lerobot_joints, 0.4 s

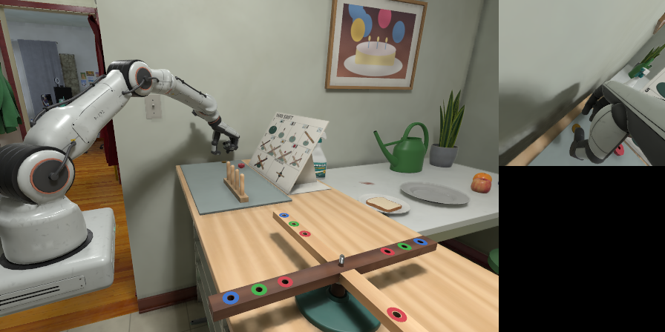R joints -42 49 60 -27 41 28, 691 558 49, -4 13 -99, 96 29 0, 20, tips 24 37 155, 24 96 157, 8 61 105, -14 57 94, -31 55 84. Torso joints 471. Base. Camera 247 -666 367, 42 86 -28, 90 -43 1
{"j1.pos": -41.9, "j2.pos": 49.3, "j3.pos": 59.7, "j4.pos": -26.6, "j5.pos": 40.8, "j6.pos": 27.5, "grip.pos": 15, "thumb_x.pos": 24.0, "thumb_y.pos": 37.3, "thumb_z.pos": 154.5, "index_x.pos": 23.8, "index_y.pos": 96.0, "index_z.pos": 156.9, "middle_x.pos": 8.4, "middle_y.pos": 61.3, "middle_z.pos": 105.4, "ring_x.pos": -14.0, "ring_y.pos": 57.1, "ring_z.pos": 93.9, "little_x.pos": -30.6, "little_y.pos": 55.3, "little_z.pos": 84.4, "t1.pos": 470.8, "forward.pos": 0.0, "left.pos": 0.0, "turn_left.pos": 0.0}

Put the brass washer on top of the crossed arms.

{"j1.pos": -41.7, "j2.pos": 49.1, "j3.pos": 59.9, "j4.pos": -26.4, "j5.pos": 40.6, "j6.pos": 27.4, "grip.pos": 14, "thumb_x.pos": 24.1, "thumb_y.pos": 37.5, "thumb_z.pos": 154.5, "index_x.pos": 23.7, "index_y.pos": 95.4, "index_z.pos": 156.8, "middle_x.pos": 8.4, "middle_y.pos": 61.5, "middle_z.pos": 105.4, "ring_x.pos": -14.1, "ring_y.pos": 57.0, "ring_z.pos": 93.3, "little_x.pos": -30.3, "little_y.pos": 55.4, "little_z.pos": 84.4, "t1.pos": 470.8, "forward.pos": 0.0, "left.pos": 0.1, "turn_left.pos": 0.0}
